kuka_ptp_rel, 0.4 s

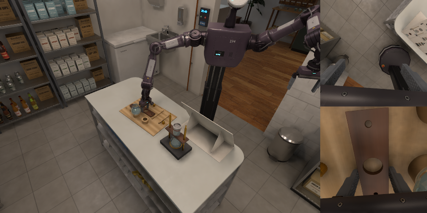R joints 58 71 -122 68 -33 3 36, 286 -585 23, -7 -12 -99, 87 -49 0, 57. L joints -23 139 22 90 -78 44 115, 482 393 535, 0 0 -100, 0 -100 0, 110. Torso joints 920. Base. Camera 1441 -170 1087, -74 -18 -65, -23 97 0

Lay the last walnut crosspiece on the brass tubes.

R: PTP_REL {A1 0.04, A2 -0.22, A3 0.08, A4 -0.20, A5 -0.16, A6 0.05, A7 0.06}
R: GRIP(46.9)
